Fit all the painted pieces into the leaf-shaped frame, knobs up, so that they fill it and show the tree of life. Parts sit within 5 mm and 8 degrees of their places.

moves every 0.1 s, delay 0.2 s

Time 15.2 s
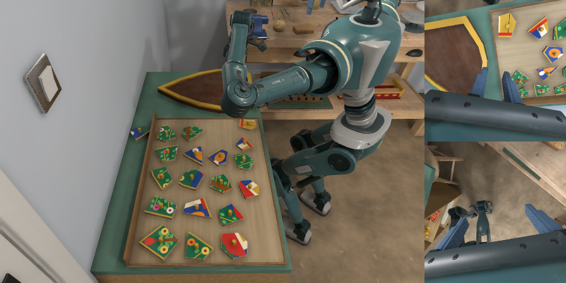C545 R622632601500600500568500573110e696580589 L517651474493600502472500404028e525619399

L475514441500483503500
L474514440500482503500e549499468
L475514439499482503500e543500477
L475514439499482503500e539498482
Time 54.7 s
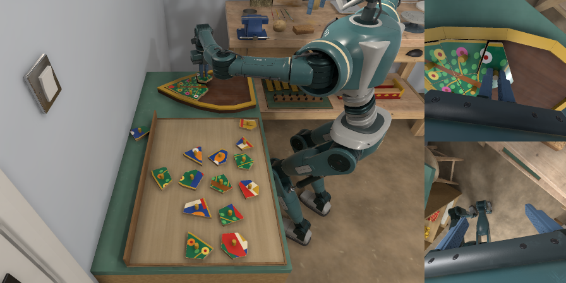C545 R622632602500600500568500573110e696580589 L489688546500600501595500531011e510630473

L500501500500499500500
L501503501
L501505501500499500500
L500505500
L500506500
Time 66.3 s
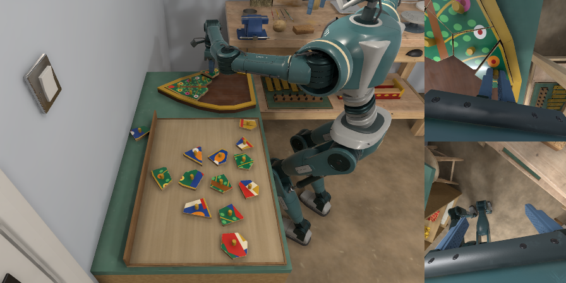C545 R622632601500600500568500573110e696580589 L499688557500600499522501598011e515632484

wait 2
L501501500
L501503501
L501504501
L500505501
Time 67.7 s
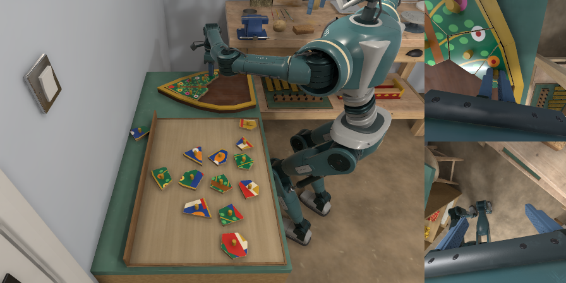C545 R622632601500600500568500573110e696580589 L498693557500600499522501598011e516634485

hold
L500500499500500500517
hold
hold
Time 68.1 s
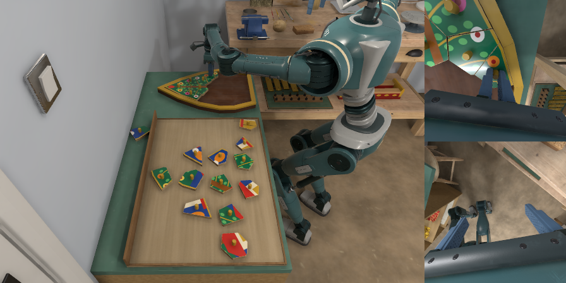C545 R622632601500600500568500573110e696580589 L498693557500600499522501598016e516634485

hold
L499496500
L499488499
L493479491500502500500
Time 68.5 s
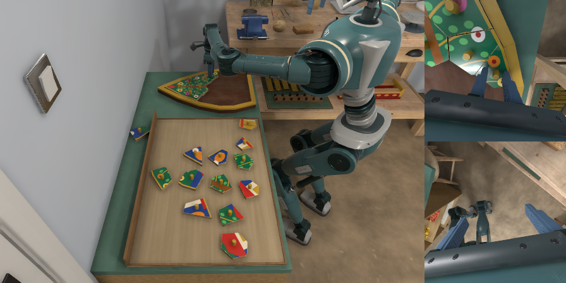C545 R622632602500600500568500573110e696580589 L498692557500600499522501598028e516633484

L483473477500506500500
L474477463499515498500
L468488454499529497500
L467497452498539496500
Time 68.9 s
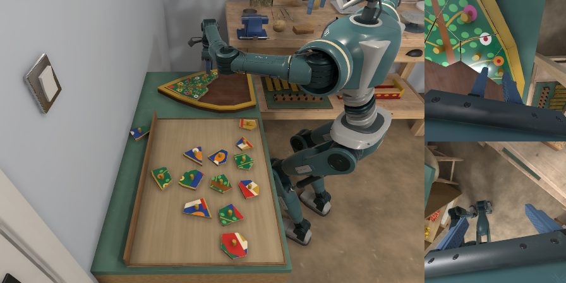C545 R622632602500600500568500573110e696580589 L493684550500600499528501596028e511629477

L467500453497544496500
L468500455496546497500
L468501455495546498500
L468500455495546499500
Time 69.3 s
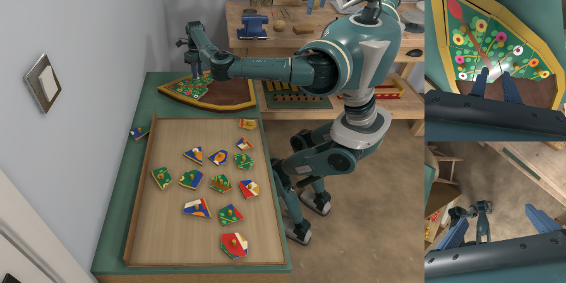C545 R622632601500600500568500573110e696580589 L480682531504600495575500566028e508628464

L468500454495546499500
L468499454495546500500
L468500454495546500500
L467500454495546501500
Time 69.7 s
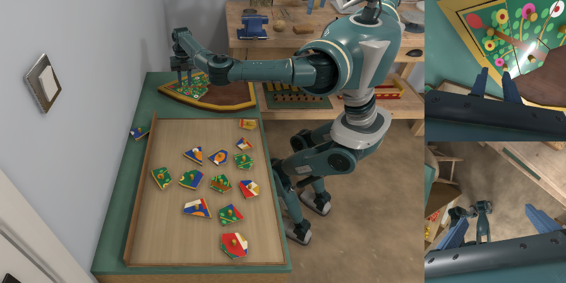C545 R622632601500600500568500573110e696580589 L467682512501599487600500506028e507626454

L468500455495545502500
L469500456495545503500
L468500456496546503500
L467500455496546504500
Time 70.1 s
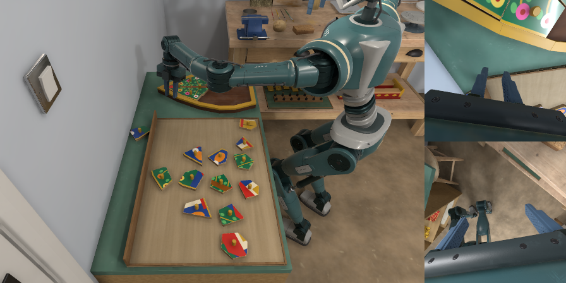C545 R622632601500600500568500573110e696580589 L453682493489598484583500444028e507625442

L467500455497546504500
L468500456498542504500
L467500454498535504500
L472502461499524503500
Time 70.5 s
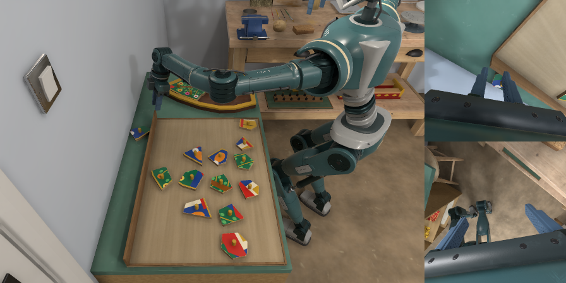C545 R622632601500600500568500573110e696580589 L440682474475597492531500405028e510624427

L481505475500512502500
L491506488500504501500
hold
hold
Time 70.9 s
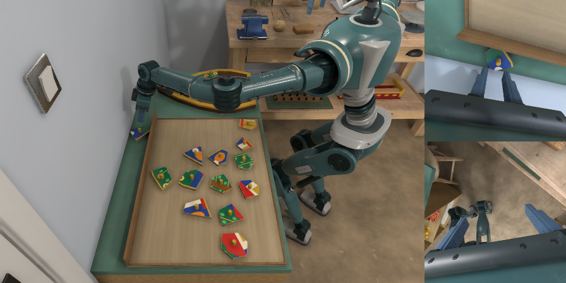C545 R622632601500600500568500573110e696580589 L430683460471596500502500400028e511625423

hold
L500500500
L499501500
L497504501
L495509502
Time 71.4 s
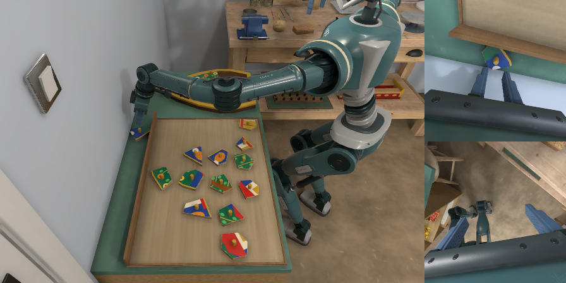C545 R622632601500600500568500573110e696580589 L429684459470596499502500400028e511625424

L494519502
L495528501
L497528501
L499521500500500500472
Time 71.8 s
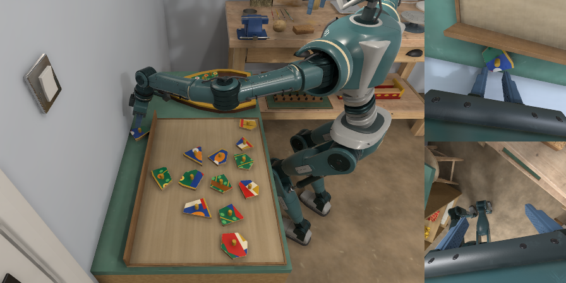C545 R622632602500600500568500573110e696580589 L427691460471596499502500400028e510628427

L500512500
hold
hold
hold
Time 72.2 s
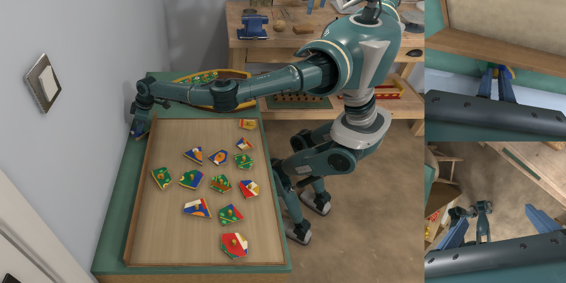C545 R622632601500600500568500573110e696580589 L427697460471596499502500400012e510630429

L499493500
L498484500
L498475500
L499470500
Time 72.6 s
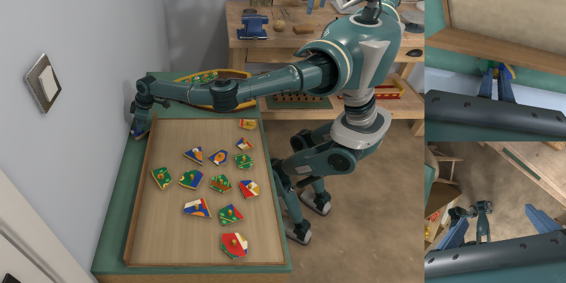C545 R622632601500600500568500573110e696580589 L426694460471596499502500400011e510629429

L500467500e501485495
L501467500
L504469504
L510473511500498500500
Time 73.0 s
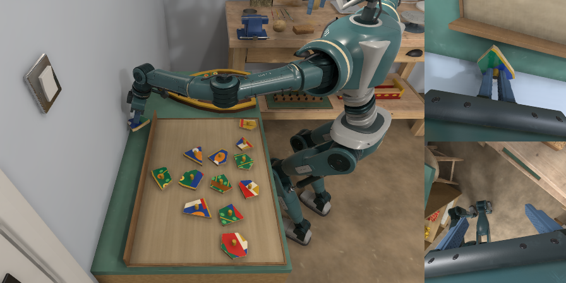C545 R622632601500600500568500573110e696580589 L426681460471596499502500400011e510624427

L523482525500492500500
L535493538500484499500
L541499546500475499500
L544500548500467499500
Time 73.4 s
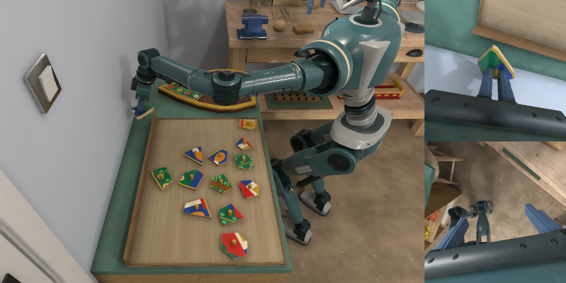C545 R622632601500600500568500573110e696580589 L437673472471596494518500402011e510621426

L545500548500463500500
L545500548501462500500
L544501548501463500500e494498539
L544501548501463499500
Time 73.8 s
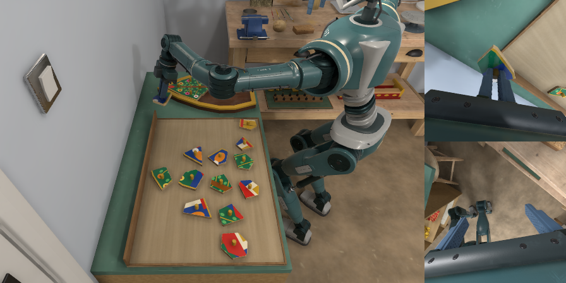C545 R622632602500600500568500573110e696580589 L454673490476595482560500420011e507621437

L544500548500462499500
L545500549500461499500
L545500548500462500500
Re500500499 L545501547501463500500e507497544
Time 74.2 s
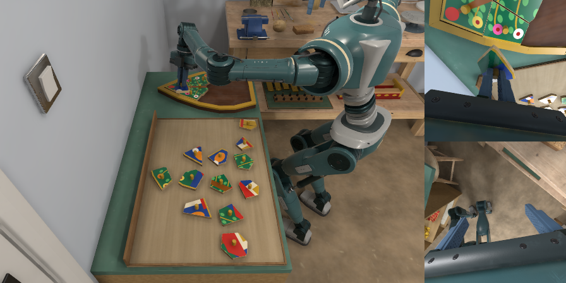C545 R622632601500600500568500573110e696580590 L472673510490596472593499463011e507622456

Re500500498 L545501548501462500500e510489543
L544499548501462500500e512491544
L544499549500462500500e516498540
L544500549500463500500
